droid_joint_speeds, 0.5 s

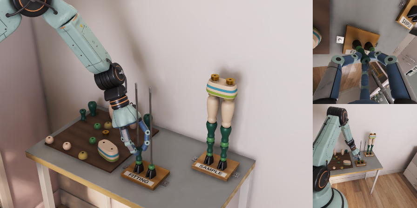R joints 21 45 99 -52 31 117, 463 -301 836, -1 -46 -89, -4 -89 46, 20, tips 0 -17 146, 16 9 146, -16 9 146. Torso joints 291. Camera -302 -1070 1620, 65 58 -50, 66 -75 -1

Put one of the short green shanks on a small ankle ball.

[0.00, 0.00, 0.00, 0.00, 0.00, 0.00, 0.81, 0.000, -0.031, 0.010, 0.034, 0.018, 0.014, -0.035, 0.020, 0.015, 0.000]
